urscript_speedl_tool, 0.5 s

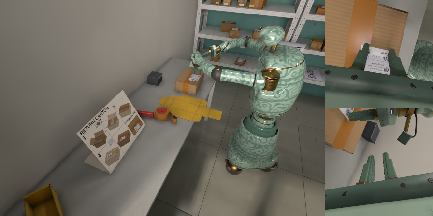R 354 712 1592, -92 36 -15, -25 -83 -50, 18. L 305 839 1515, 17 90 40, 91 1 -41, 40. Base. Camera 1725, 0 63 77, 100 0 0

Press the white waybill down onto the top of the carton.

speedl(in_tool([0.001, 0.000, 0.000, 0.00, 0.00, 0.00]), a=5) # right
rq_move(213) # right
speedl(in_tool([0.000, -0.001, 0.023, -0.01, 0.00, 0.00]), a=5) # left
rq_move(161) # left
set_base([0.000, 0.000, 0.000])
